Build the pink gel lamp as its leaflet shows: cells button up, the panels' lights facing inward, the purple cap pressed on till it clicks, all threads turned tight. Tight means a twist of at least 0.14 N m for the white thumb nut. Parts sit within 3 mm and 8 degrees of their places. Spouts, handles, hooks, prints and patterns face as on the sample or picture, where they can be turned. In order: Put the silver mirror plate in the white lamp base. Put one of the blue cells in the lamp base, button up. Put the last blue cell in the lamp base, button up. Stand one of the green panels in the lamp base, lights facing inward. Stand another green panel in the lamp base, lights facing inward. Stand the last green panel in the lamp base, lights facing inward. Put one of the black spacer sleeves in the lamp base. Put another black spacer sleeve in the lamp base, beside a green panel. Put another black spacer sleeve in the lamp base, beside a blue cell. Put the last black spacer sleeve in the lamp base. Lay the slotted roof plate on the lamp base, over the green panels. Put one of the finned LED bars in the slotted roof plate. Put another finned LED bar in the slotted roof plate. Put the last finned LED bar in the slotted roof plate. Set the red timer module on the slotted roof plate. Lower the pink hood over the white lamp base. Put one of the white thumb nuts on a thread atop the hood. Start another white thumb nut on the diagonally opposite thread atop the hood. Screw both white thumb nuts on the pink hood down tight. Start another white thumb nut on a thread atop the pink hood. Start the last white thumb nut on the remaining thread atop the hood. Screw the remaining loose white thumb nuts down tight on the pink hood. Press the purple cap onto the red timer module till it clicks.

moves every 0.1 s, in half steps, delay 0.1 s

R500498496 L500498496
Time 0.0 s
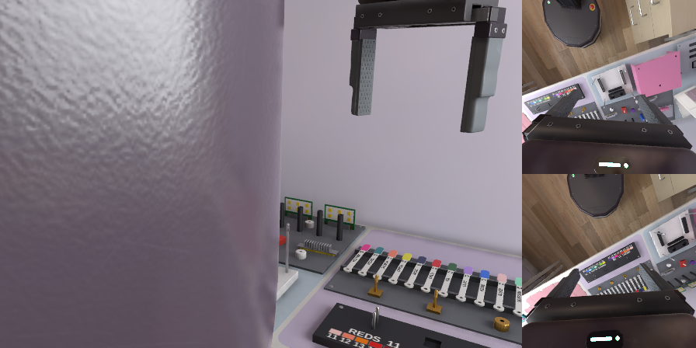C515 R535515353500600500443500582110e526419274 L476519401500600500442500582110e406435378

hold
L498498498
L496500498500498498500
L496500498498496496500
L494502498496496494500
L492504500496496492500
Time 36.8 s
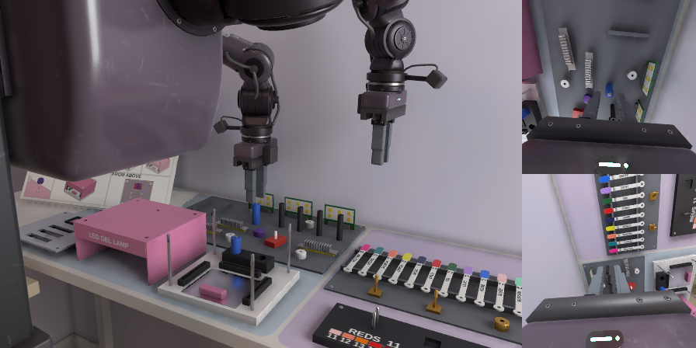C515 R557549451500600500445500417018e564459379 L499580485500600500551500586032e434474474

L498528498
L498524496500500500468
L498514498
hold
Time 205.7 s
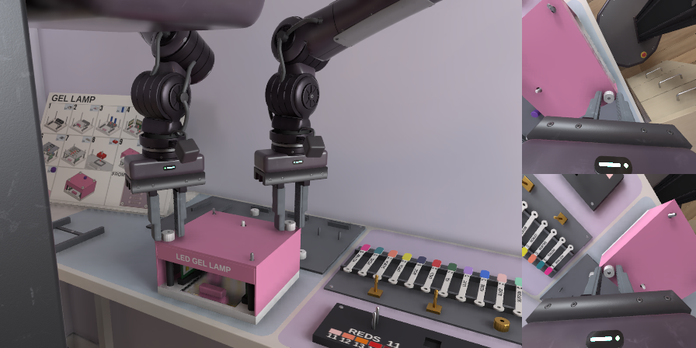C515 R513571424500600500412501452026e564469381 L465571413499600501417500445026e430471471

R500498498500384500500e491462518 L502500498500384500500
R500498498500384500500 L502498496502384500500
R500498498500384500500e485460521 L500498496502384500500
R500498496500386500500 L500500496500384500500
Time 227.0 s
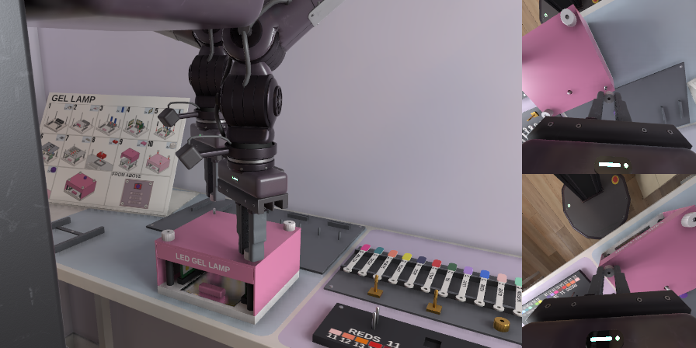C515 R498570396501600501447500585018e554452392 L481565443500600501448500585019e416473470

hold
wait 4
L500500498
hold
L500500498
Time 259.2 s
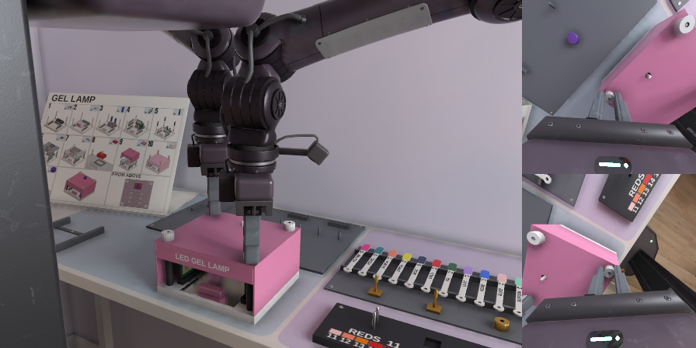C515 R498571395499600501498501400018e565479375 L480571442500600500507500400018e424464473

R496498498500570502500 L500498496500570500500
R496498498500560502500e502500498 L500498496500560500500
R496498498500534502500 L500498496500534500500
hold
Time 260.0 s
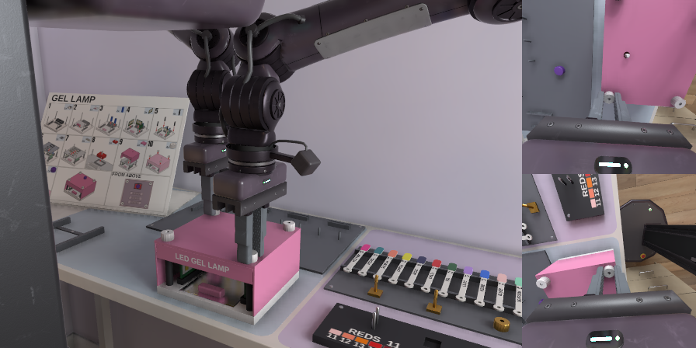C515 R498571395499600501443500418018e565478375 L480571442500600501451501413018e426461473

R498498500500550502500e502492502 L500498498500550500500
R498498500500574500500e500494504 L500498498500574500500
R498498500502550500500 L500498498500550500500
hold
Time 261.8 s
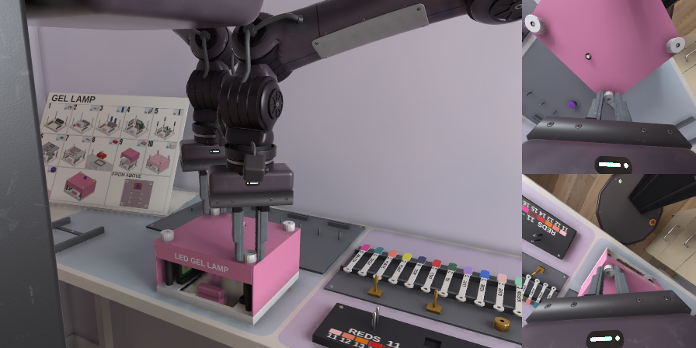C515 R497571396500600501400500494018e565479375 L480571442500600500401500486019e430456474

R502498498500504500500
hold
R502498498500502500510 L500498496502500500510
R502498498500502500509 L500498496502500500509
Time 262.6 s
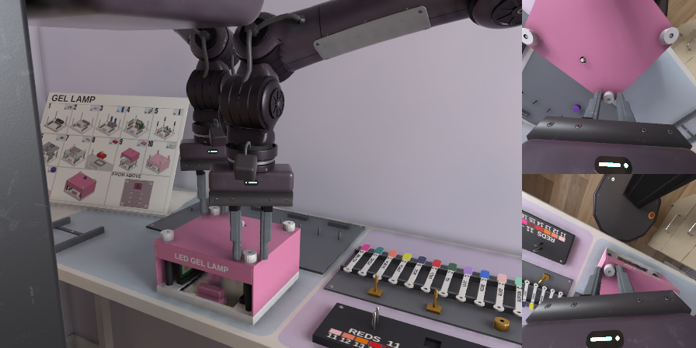C515 R498570396499600501400499498027e565478375 L481570442500600500401500489027e430456474

R506448494e509432526 L517456519500490500500
R543452480e534426492 L541466552500476500500
R582470464e563442443 L566488583500464502500
R606488456498500500500e581466402 L583498596500458502500
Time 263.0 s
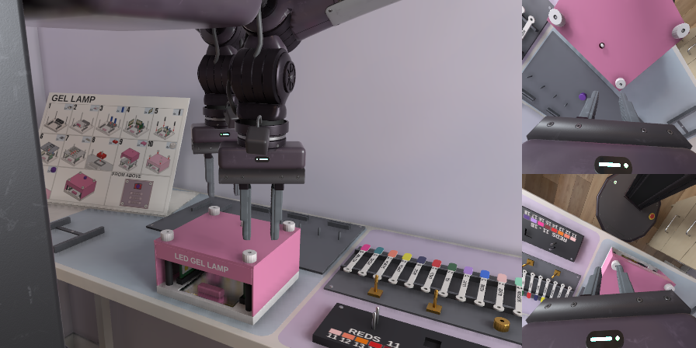C515 R506561392500600501400500498027e573464373 L489564454500600500404500472037e432453474

R608498454e570480388 L581506590500458500500
R584500462 L553544563500470500500
R553498473 L522582531500486498500
R523498487 L503584512502494498500
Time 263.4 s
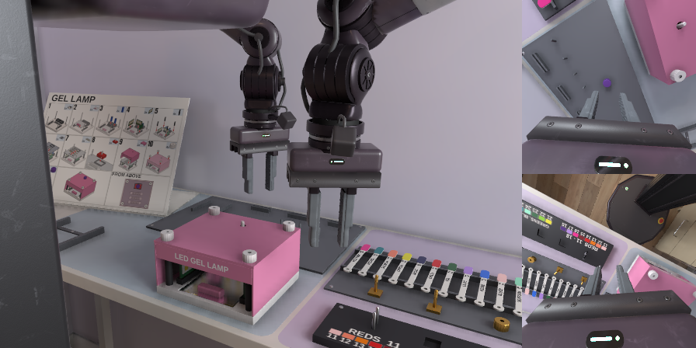C515 R525561385499600501400499498027e583461356 L501571467499600499412499452037e440456473

L494566504
L496536498
hold
hold
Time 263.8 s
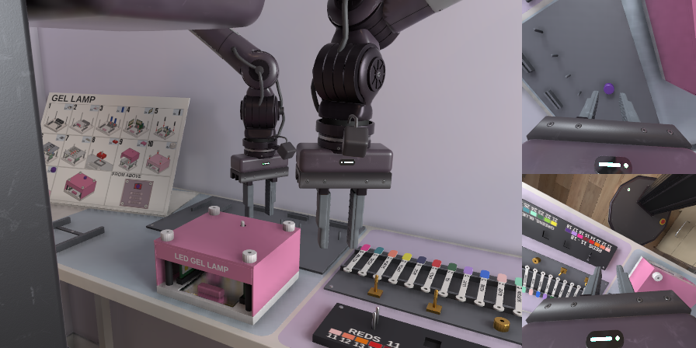C515 R526561384500600501400500497027e585460351 L501583469500600500413500450037e445464471

hold
hold
hold
hold
L496498500
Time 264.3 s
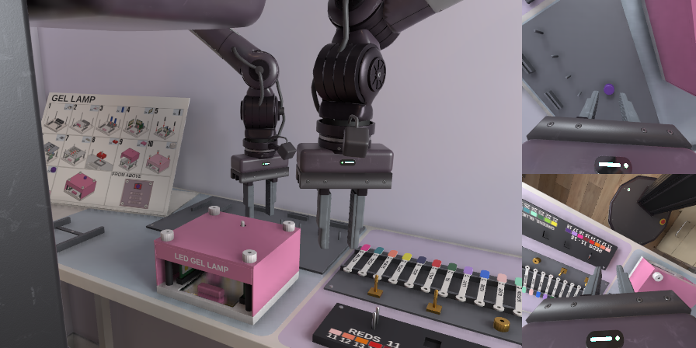C515 R526561384500600501400500498027e585460351 L501583468500600500413500450037e444464471

hold
hold
hold
L500522498
L498544498
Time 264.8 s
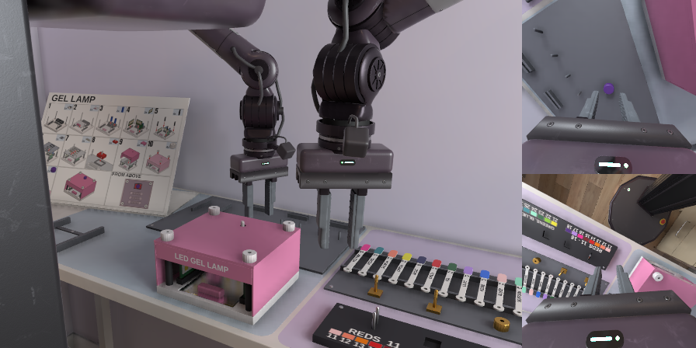C515 R526561384500600501400500498027e585460351 L501583469500600500413500450037e445466470

R500500500 L496548498
L500538500500502500463
L500520498
hold
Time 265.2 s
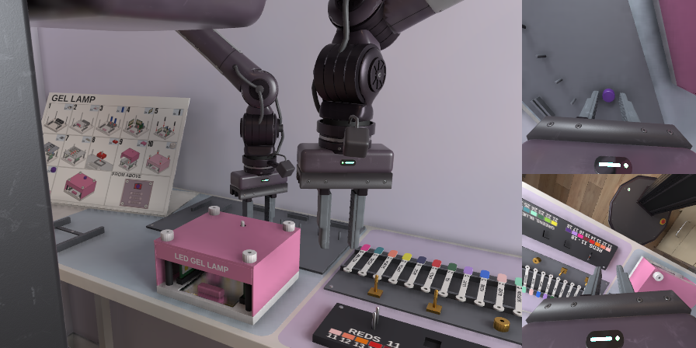C515 R527561384500600501400500498027e585460351 L501592469500600500413500451037e447470469

hold
hold
hold
hold
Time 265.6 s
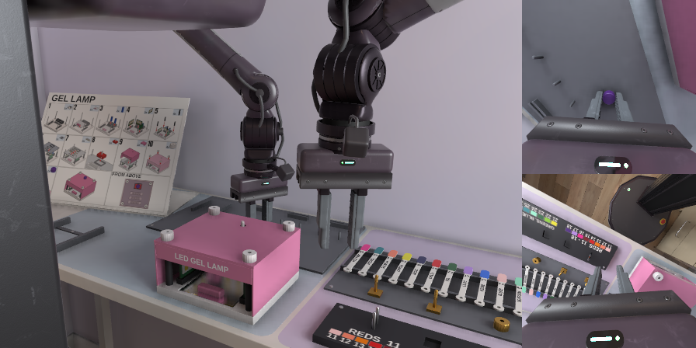C515 R526561384500600501400500498027e585460351 L501593469500600500413500451022e448471468

hold
L495472486
L492444470500498500500
L489422450
L486412431
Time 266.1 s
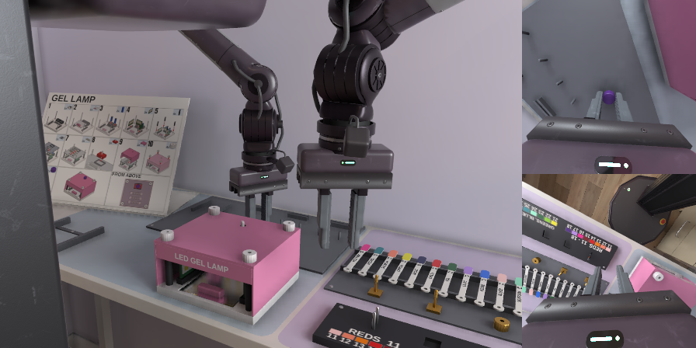C515 R526561384500600500400500498027e585460351 L500585464500600500413500450022e443465471

L483418413e487456511
L481432401500498500500
L478452391
L478470391500498502500
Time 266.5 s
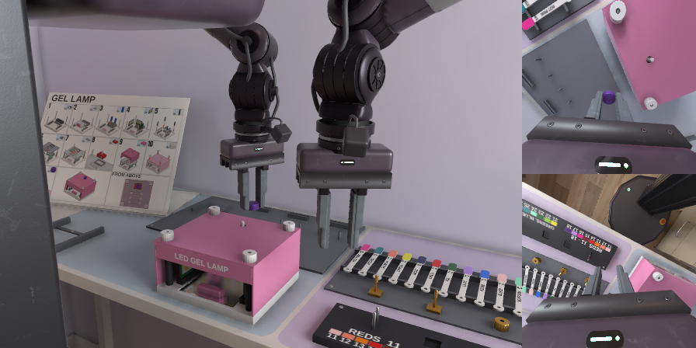C515 R526561384500600501400500498027e585460351 L497569445501600500414501450022e441458472

L483488413498498502500
L489500441
L492504468
hold
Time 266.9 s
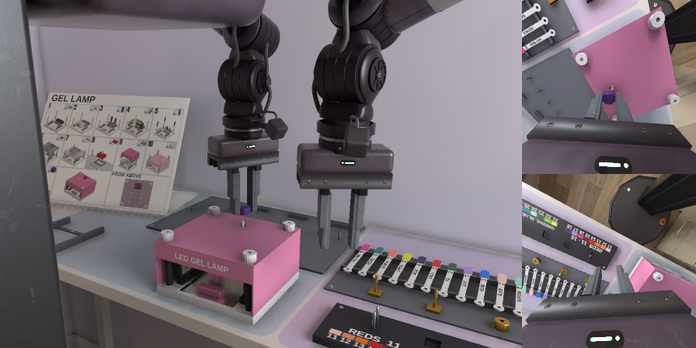C515 R527561384500600501400500498027e585460351 L494566429500600500414500449022e446460471

hold
hold
hold
L500502498
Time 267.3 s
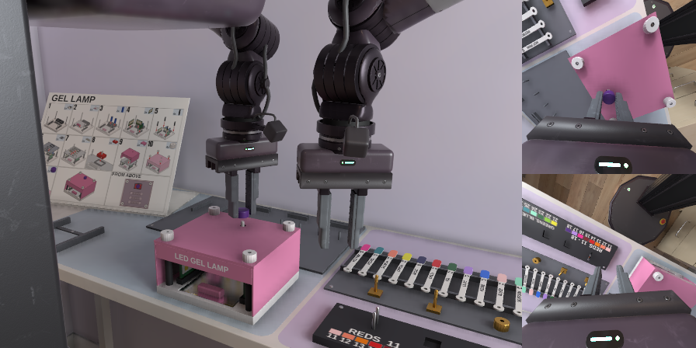C515 R526561384500600501400500498027e585460352 L494567428500600500414499449022e446461471

L500506498
L498510498
L498510500
L498508500
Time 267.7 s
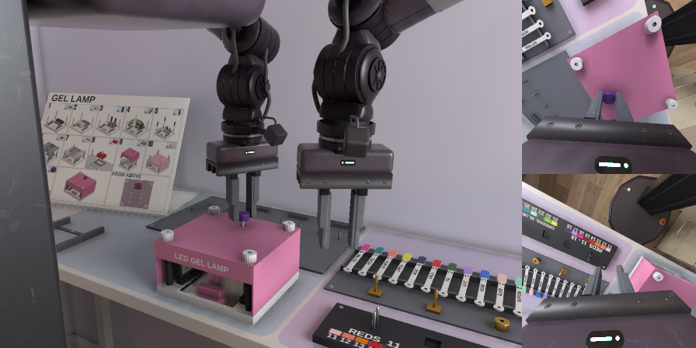C515 R527561384500600501400500498027e585460351 L494568428500600500414499449022e446462471

L498508498
L498508498
L498506498
hold
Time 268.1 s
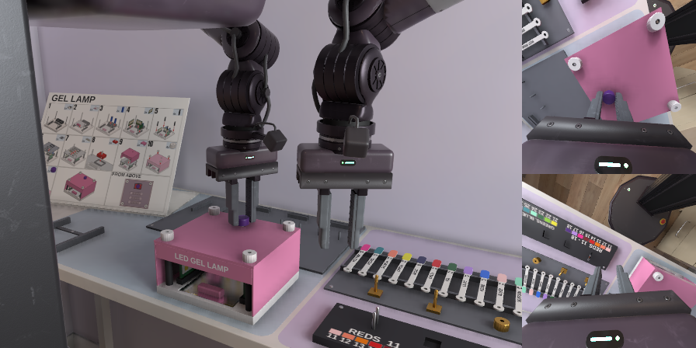C515 R526561384500600501400500498027e585460351 L494570428500600500414499449022e446463471

L498502498
hold
L498498500
hold
L500500498
hold
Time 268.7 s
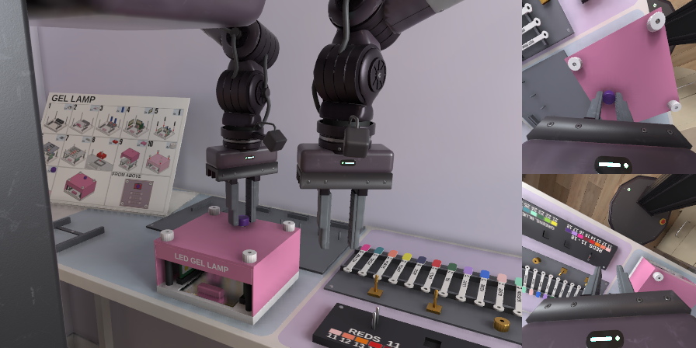C515 R527561384500600501400500498027e585460351 L494570428500600500414499449022e446463471

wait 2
L498502498
L498506498
L498510498
L498512498
hold
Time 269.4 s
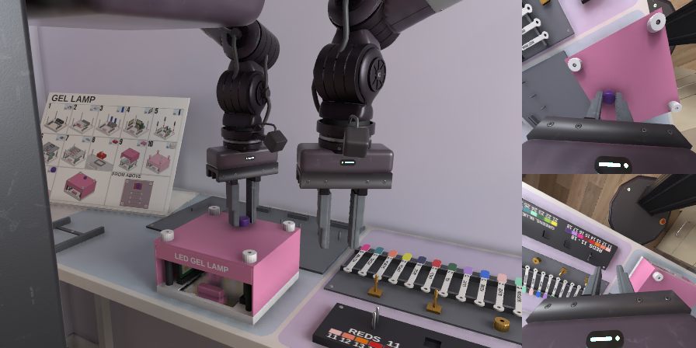C515 R526561384500600501400500498027e585460352 L494570428500600500414500449022e447463470

hold
L496506500
L496500500
hold
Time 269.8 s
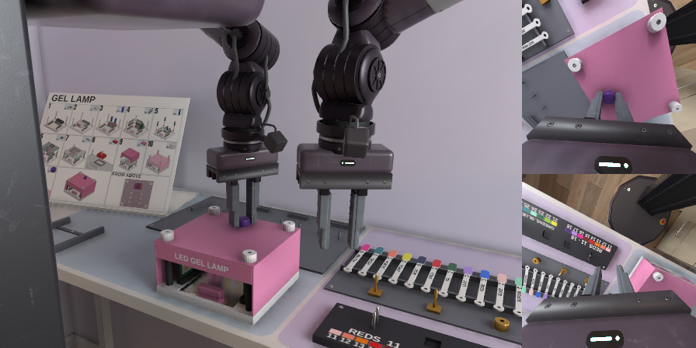C515 R526561384500600501400500498027e585460351 L494571428500600500414500449022e447463470

hold
L498500498
L498500498500498500510
hold
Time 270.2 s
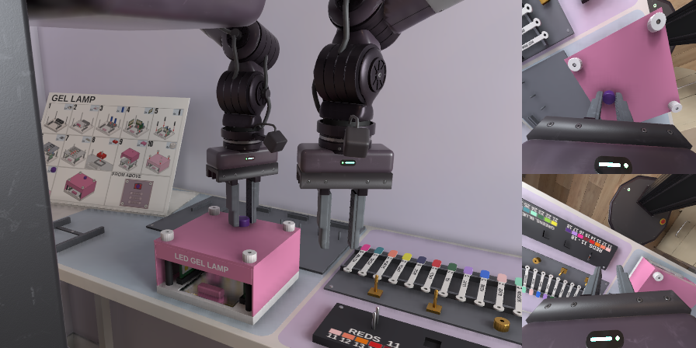C515 R526561384500600501400500498027e585460351 L494571428500600500414500449022e446463470

hold
hold
hold
hold
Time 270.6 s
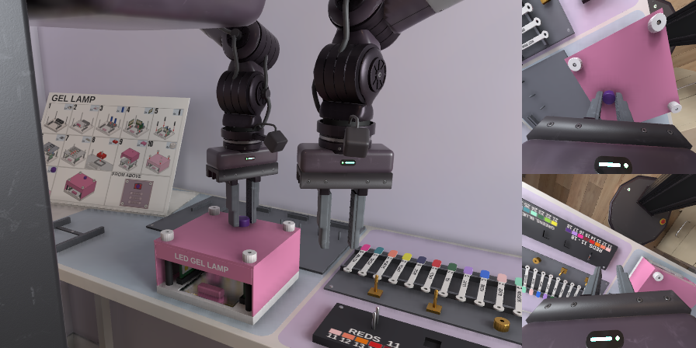C515 R527561384500600501400500498027e585460351 L494571428500600499415499448032e446463470

L498496500
L494474502
L490450507
L475428517
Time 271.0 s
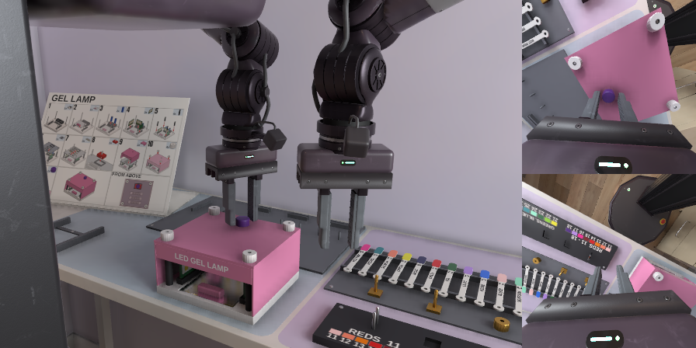C515 R527561384500600501400500498027e585460351 L493567428500600499415499448032e444460472

L460416530500500500527
L444422543
L435440549
L442464545
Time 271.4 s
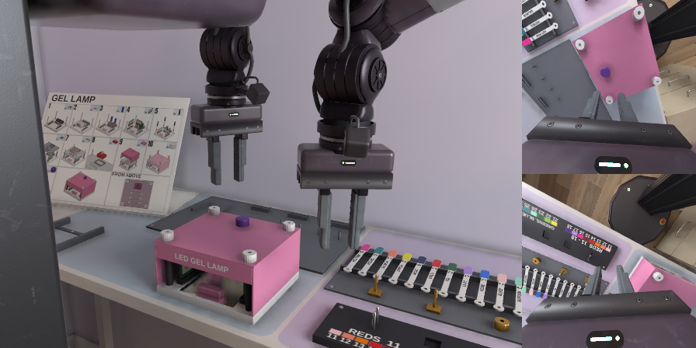C515 R527561384500600501400500498027e585460351 L484551436500600500415500448032e426449474

L460484532
L479496515
hold
L500500498
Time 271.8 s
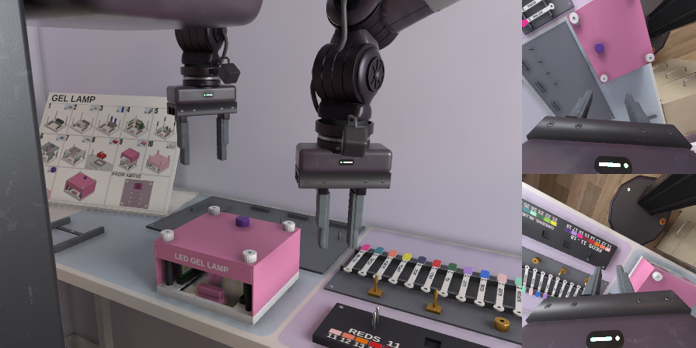C515 R526561384500600500400500498027e585460351 L476547442500600499415500448059e417448474

hold
hold
hold
hold
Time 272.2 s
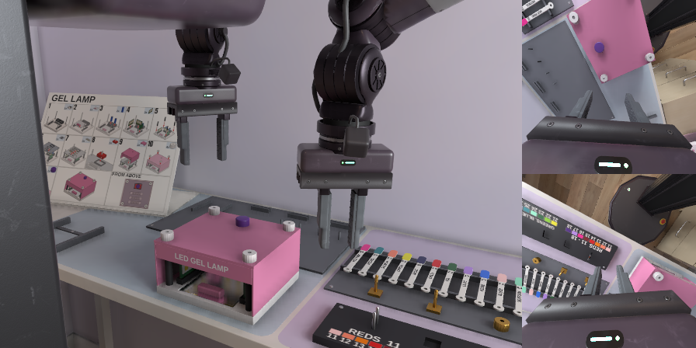C515 R526561384500600501400500498027e585460351 L476547442500600499415499448059e417448474

hold
hold
hold
hold
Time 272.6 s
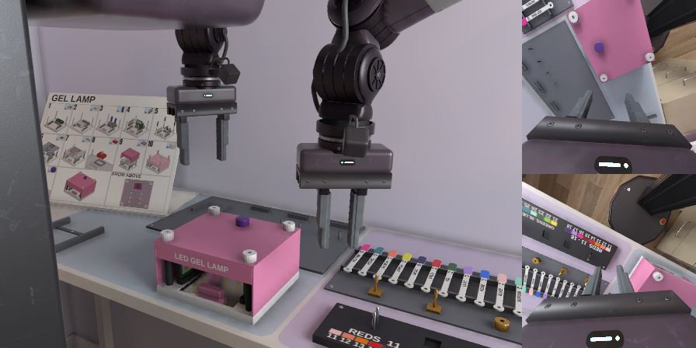C515 R526561384500600501400500498027e585460351 L476547442500600499415499448059e417448474

hold
hold
hold
hold
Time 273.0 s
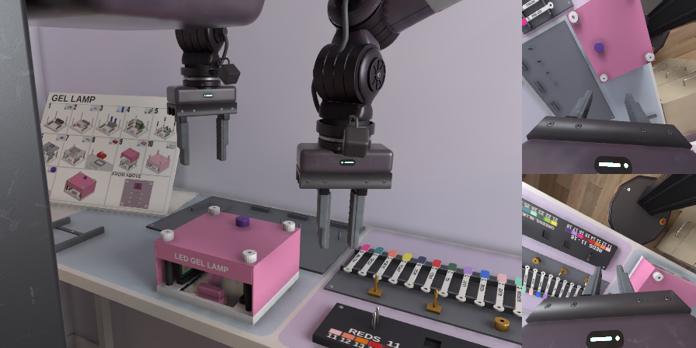C515 R526561384500600501400500498027e585460351 L476547442500600499415499448059e417448474

done
